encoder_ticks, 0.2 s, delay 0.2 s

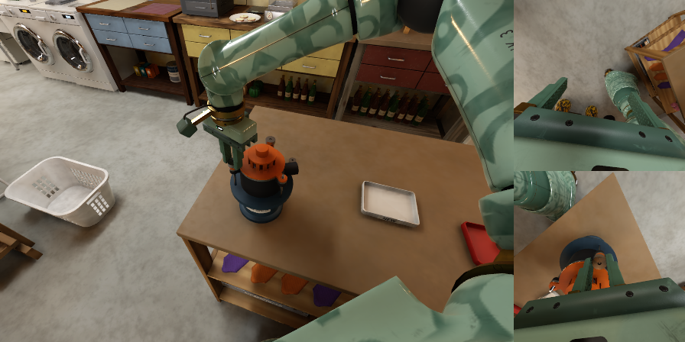R joints 120 22 -127 96 134 -75 144, 479 -121 204, 0 1 -100, 89 46 0, 24. L joints 131 71 -106 104 154 -132 82, 404 401 358, 0 0 -100, 0 -100 0, 110. Torso joints 388. Base. Head -23 48. Camera 122 -31 573, 61 -26 -74, -39 -92 0
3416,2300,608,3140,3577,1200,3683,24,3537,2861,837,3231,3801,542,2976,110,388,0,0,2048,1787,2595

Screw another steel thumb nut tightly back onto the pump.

3422,2294,601,3136,3586,1201,3712,34,3537,2861,837,3231,3801,543,2975,110,388,0,0,2048,1787,2595
